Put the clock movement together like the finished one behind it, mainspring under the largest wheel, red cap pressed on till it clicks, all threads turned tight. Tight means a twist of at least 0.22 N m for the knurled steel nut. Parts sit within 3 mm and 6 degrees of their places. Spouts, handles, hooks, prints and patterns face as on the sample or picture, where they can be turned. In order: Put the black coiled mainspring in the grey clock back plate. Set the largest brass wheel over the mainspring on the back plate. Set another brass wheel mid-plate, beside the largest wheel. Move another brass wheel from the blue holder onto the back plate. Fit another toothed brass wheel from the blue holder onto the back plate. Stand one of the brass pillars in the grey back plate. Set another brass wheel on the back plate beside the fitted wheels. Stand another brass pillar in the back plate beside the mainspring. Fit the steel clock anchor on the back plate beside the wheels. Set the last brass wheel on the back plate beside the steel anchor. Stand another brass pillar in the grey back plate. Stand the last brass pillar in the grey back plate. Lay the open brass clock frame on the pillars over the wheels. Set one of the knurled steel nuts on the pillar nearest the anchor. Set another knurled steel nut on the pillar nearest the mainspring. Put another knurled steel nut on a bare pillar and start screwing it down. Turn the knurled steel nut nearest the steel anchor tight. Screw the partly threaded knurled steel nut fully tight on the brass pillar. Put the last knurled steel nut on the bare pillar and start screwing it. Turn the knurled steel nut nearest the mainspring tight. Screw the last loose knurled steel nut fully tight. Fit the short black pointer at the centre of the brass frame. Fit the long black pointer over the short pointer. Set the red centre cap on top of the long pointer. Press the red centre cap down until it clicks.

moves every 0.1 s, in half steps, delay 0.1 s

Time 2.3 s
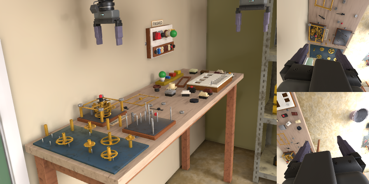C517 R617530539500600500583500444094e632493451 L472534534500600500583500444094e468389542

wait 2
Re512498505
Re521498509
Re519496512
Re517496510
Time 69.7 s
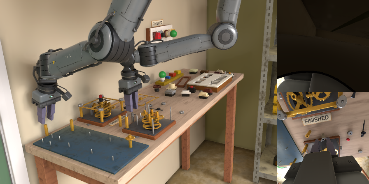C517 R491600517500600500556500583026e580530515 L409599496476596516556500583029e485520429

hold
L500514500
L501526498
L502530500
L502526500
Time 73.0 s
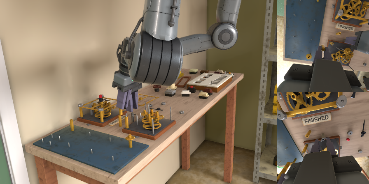C517 R492600517500600500556500583026e580530515 L490584482475596516556500583011e503521383

L592504488
L580506489
L560510491
L538510495
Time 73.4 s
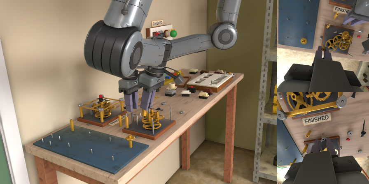C517 R491600517500600500556500583026e580530515 L507585479475596516556500583011e489518387

L520506497
hold
hold
hold
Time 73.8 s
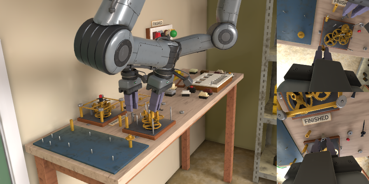C517 R491600517500600500556500583026e580530515 L512586478476596516556500583011e486517390

hold
R500514502 L499504502
R499526502 L499508502
R499524502 L500512500
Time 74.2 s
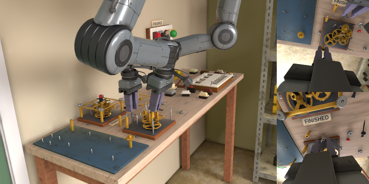C517 R491601517500600500556500583026e580530515 L512587479476596516556500583011e486517390

R500516502500500500474 L500516498
L500526500
R500504500 L500536500
L500538500
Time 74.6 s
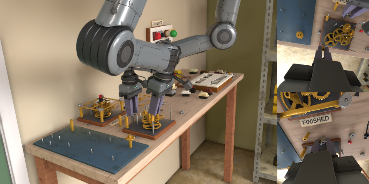C517 R491605517500600500556500583026e579530515 L512591479476596516556500583011e487518391

L500536500e502504508
R500500500 L500536502
L500536500
L500526500
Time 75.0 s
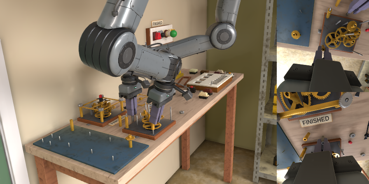C517 R491605517500600500556500583010e579530515 L512600478476596516556500583011e489519393

L500514500500500500510
L500506500500500500509
hold
hold
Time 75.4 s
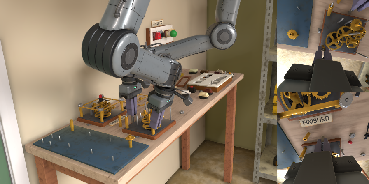C517 R491605517500600500556500583010e579530515 L512603478476596517556500583011e489519393

hold
hold
hold
hold
R501478498500494500500 L500476500
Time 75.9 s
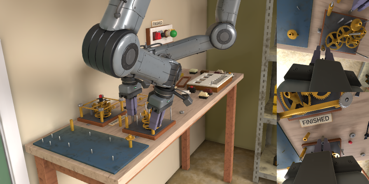C517 R491605517500600500556500583010e579530515 L512603479476596516556500583020e489520393

R504454491500482500500 L500454500
R507442478500452500500 L496452499500502500500
R510444465500424500500 L493462496498502499507
R512458464500418500500 L485476487494504493500
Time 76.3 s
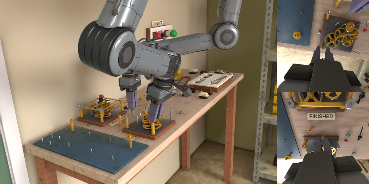C517 R492595514500600500532500595010e582530516 L512595478476596516556500583020e488518391

R512472464500424500500 L474488480493508489500
R511480469500434498500 L466496469491512490500
R508488475500446498500 L457500469491512490500
R504492483500456500500 L454504470491510488500
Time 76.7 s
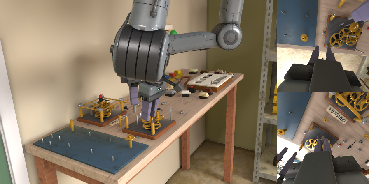C517 R495589506500600500478500598010e585531517 L506592473484598512562500578027e504520379

R506494484500460500500 L457508467489510488500
R507498480500458500500 L452514462489510488500
R505502478500456500500 L444518458487512489500
R503504487500468500500 L458522463487510489500
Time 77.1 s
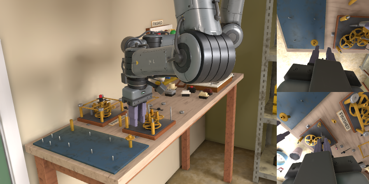C517 R496589502500600500447500585010e585531516 L496594466495600505569499573027e533524382

R501502496 L472522478492506494500
L485514491495504497500
hold
hold
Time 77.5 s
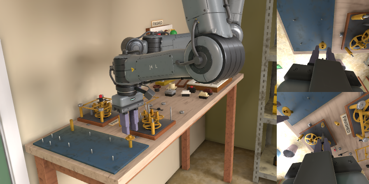C517 R496589501500600500439500580010e585531516 L491598461501600500572500569027e541526391

hold
L498500500
hold
hold
R500504502 L500512500
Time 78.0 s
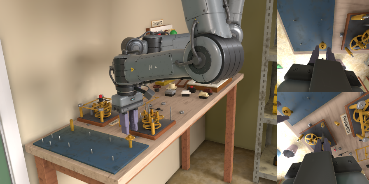C517 R496589501500600500440500580010e585531516 L491598461500600500572500569027e540526391

R500508502 L500526498
R500512502 L498524499
R500518500 L500514498500500500473
R500526500 L500508500
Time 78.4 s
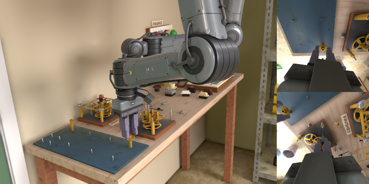C517 R496591501500600500440500580010e585531516 L491603461500600500572500569027e537526390

R500532500 L500504500
R500536500
R500534500
R500524500 L500500500
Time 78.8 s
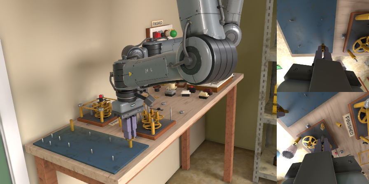C517 R496597501500600500440500580010e584531518 L491603461500600500572500569011e536526389

R500514500498500500510
R500506500500500500509
hold
hold
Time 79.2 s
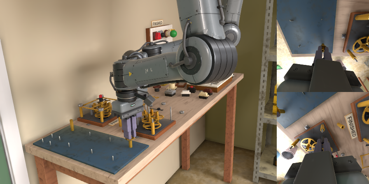C517 R496601501500600500440500580010e584531518 L491603461500600500572500569010e536526389

R500500500
hold
hold
hold
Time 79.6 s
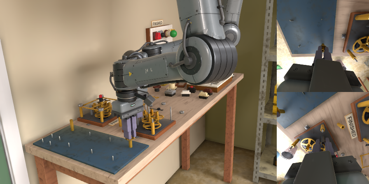C517 R496601501500600500440500580019e584531518 L491603461500600500572500569010e536526389

hold
hold
R500482500 L500480502
R500464502500500500510 L501462506500502500500
R505462511 L505454521500516500500
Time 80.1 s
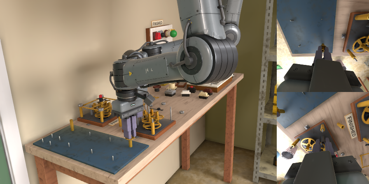C517 R496598501500600500440500580019e584531518 L491600461500600499572500569010e539526391

R512468524500502500500 L509452543502534500500
R523474550500506500500 L512458567500552500500
R532480572500510500500 L517466584500566500500
R538488585500512500500 L516474591500572500500e476516578
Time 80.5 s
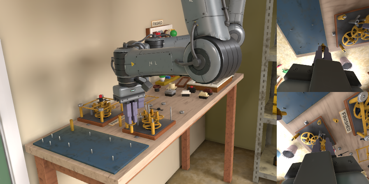C517 R500592509500600500442500582029e591531517 L493591472500600500590500544010e539529402

R541494591500512500500 L519480592500574500500e473512583
R539498591500512500500 L519488592500574500500
R539502589500512500500 L518492590500572500500
R534506578500512500500 L516498581500562500500
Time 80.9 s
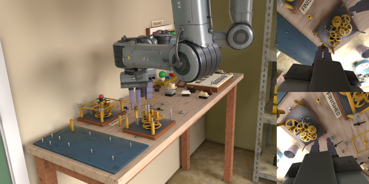C517 R509590529499600500450500587029e598531515 L497587493500600500599500489010e532531419

R528510565502510500500 L512502567500552500500
R519512545502506500500 L509508545500536500500
R513514528500504498500 L505510528502522500500
R507510513 L502508510502510500500
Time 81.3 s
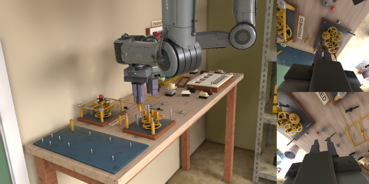C517 R514592542500600500455500590029e600531515 L500588506500600500590500456010e525530427

L500502502500504500500
hold
hold
hold
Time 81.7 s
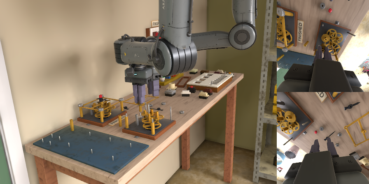C517 R515593543500600500456501590029e600531515 L500589506500600500588500452010e525530428

hold
L498504499
L498508499
L498512499
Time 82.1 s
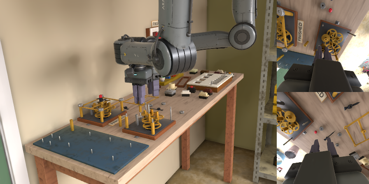C517 R515593543500600500456500590029e600531515 L500590506500600500588500453010e524530428

L500516500
L500526500
L500532500
L500534500
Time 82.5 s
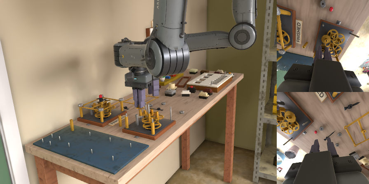C517 R515593543500600500456500590029e600531515 L500595506499600500588500453010e518530426

L500534500
L500526500
L500514500500500500510
L500506500500500500508
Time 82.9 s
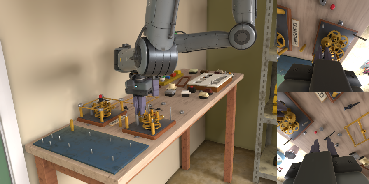C517 R515593542500600500456500590029e600531515 L500601506500600500588500453010e513530425

hold
hold
hold
hold
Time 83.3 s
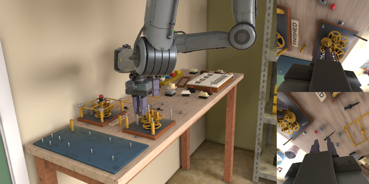C517 R515593543500600500456500590029e600531515 L500601506500600500588500453018e512530425

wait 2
L500480500
L498464500500500500510
L489466499500496498500
R497500497 L472476497500494500500
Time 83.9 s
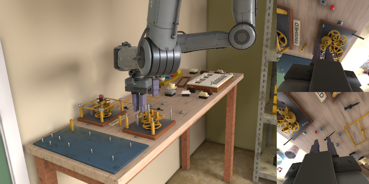C517 R515593543500600500456500590029e600531515 L500597506500600500588500453018e516530425

R482498484 L445484495500490500500
R463494466 L420490495500486500500
R442492450 L405494492500484500500
R431494437 L401496491500482500500
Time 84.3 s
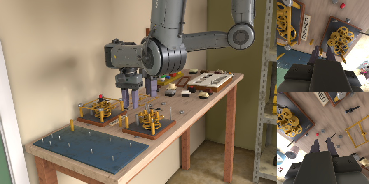C517 R511593539500600500456500590029e598531516 L489593505500600500591500459028e517530428

R425496430 L399498492500482500500
R425498430 L397502492500482502500
R425504430 L397504492500482502500
R427510431 L399504492500482500500
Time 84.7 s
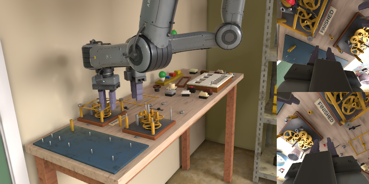C517 R493592522500600500456500590029e581530519 L464593503500600500597500474028e504527433

R436518440 L401506491500484500500
R447526453 L403508493500484500500
R468530469 L414510492500484502500
R484526485500500502500 L429512495500486502500
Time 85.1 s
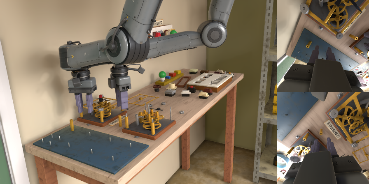C517 R481596511501600500456500590029e570527518 L444595502501600500599499485028e493522435

R497516495 L452514495500490500500
L468514497500494500500
R500500500 L485508498
hold
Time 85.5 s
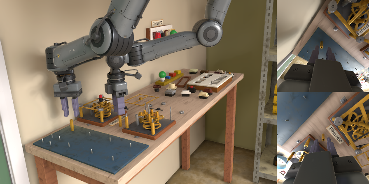C517 R479600509500600500456500590029e567526518 L432598501500600500600500493028e484517438

hold
hold
hold
R500514502
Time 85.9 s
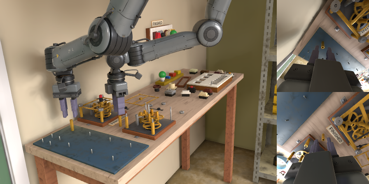C517 R479600509500600500456500590029e567527518 L432598501500600500600500493028e484517438

R500526502
R500526502
R500520500
R500516500
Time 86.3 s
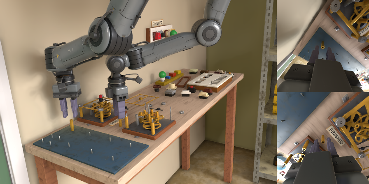C517 R479604510500600500456500590029e566526518 L432598501500600500600500493028e484517437

R500512500500500500471
R500508500
hold
hold
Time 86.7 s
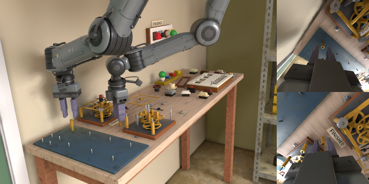C517 R479607510500600500456500590021e565526518 L432598501500600500600500493028e484517437

hold
hold
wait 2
R500478500
R506454501
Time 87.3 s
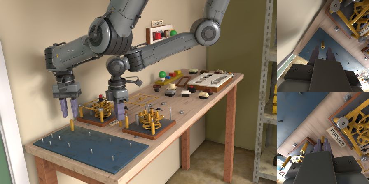C517 R479606510500600500456500590011e566526518 L432598501500600500600500493028e484517438

R527440500
R551438498
R576446498
R592456498
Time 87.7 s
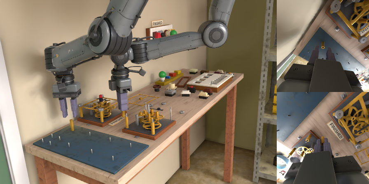C517 R487593509499600500456500590011e579530517 L432598501500600500600500493028e484517438

R600466496
R602474495
R602482495
R600486498
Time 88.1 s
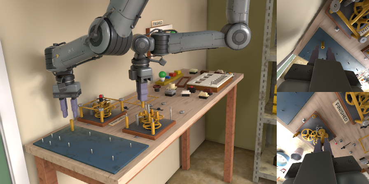C517 R506587508499600500456500590011e596531517 L432598501500600500600500493028e484517438

R592492498
R578498497
R555506497
R534510498
